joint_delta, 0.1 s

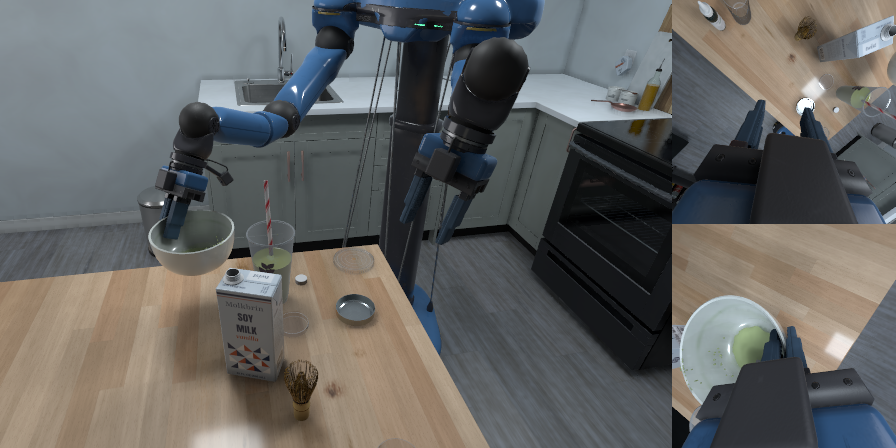R joints -8 61 50 -1 -78 17, 840 -113 175, 54 5 -84, -12 -98 -14, 11. L joints 17 81 40 14 -111 -19, 755 372 318, 22 -18 -96, -16 -98 14, 52. Torso joints 660. Camera 1295 541 643, -74 -44 -51, -53 85 3

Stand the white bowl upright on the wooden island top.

R486472467445556603489 L500498504501498500500
